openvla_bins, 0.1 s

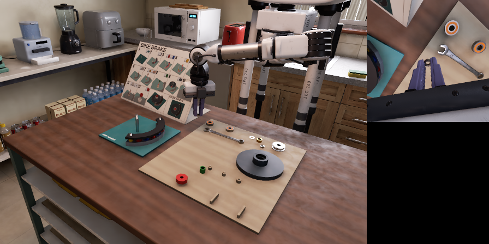R 57 -37 1036, -1 88 47, 98 -8 18, 12. Base. Camera 536, 2 -89 -46

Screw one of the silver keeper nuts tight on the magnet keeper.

106 127 129 128 124 126 0 128 128 128
